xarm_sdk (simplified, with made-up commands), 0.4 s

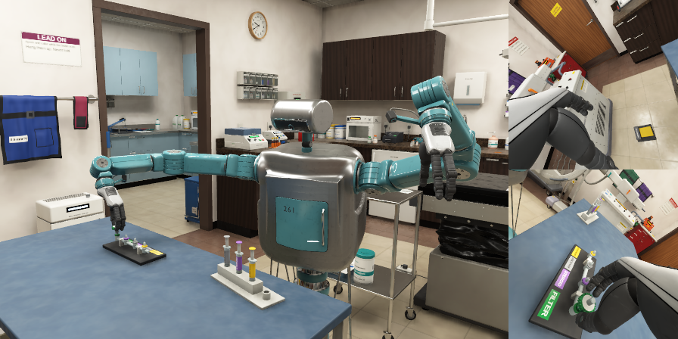R 471 -571 84, 0 1 -100, 45 89 1, 37, tips 15 21 124, 24 73 126, 6 73 125. L 547 429 336, 0 0 -100, -94 -35 0, 96, tips 15 12 123, 21 -106 124, 4 -106 125. Base. Camera 1430 448 508, -88 -44 -17, -45 90 0
right.set_servo_cartesian([470.8, -571.4, 83.8, 179.6, 0.0, 152.9])
right.set_gripper_position(330)
right.move_thumb(15.1, 20.7, 124.2)
right.move_index(24.0, 72.9, 125.6)
right.move_middle(6.4, 73.1, 125.5)
left.set_servo_cartesian([547.2, 429.4, 335.7, 179.8, -0.2, -69.2])
left.set_gripper_position(850)
left.move_thumb(15.2, 12.0, 123.1)
left.move_index(21.2, -105.7, 124.2)
left.move_middle(4.1, -106.2, 125.3)
base.move(0.0, 0.0, 0.0)

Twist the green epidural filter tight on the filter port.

right.set_servo_cartesian([469.5, -573.1, 83.3, 179.8, 0.1, 152.8])
right.move_thumb(15.2, 20.4, 124.2)
right.move_index(23.9, 72.2, 125.5)
right.move_middle(6.3, 72.7, 125.5)
left.set_servo_cartesian([546.9, 429.2, 335.9, 179.8, -0.2, -69.2])
base.move(-0.2, -0.1, 0.0)
